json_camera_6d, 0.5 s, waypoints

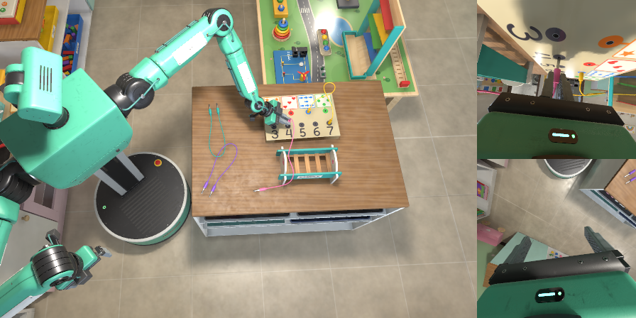R -425 315 950, -1 35 94, 72 -65 25, 110. L 231 -179 1564, 78 32 55, 14 -93 34, 12. Base. Camera 1491, 1 -35 -94
{"right": {"position": [-0.425, 0.315, 0.950], "rotation": [-0.692, -0.680, 0.242, 0.722, -0.646, 0.249], "gripper": 0.110}, "left": {"position": [0.231, -0.179, 1.564], "rotation": [-0.616, 0.192, 0.764, 0.137, -0.929, 0.344], "gripper": 0.012}, "base": [0.000, 0.000, 0.000]}

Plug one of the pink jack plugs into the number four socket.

{"right": {"position": [-0.425, 0.315, 0.950], "rotation": [-0.692, -0.680, 0.243, 0.722, -0.646, 0.248], "gripper": 0.110}, "left": {"position": [0.230, -0.169, 1.592], "rotation": [-0.625, 0.187, 0.758, 0.134, -0.931, 0.340], "gripper": 0.000}, "base": [0.000, 0.000, 0.000]}
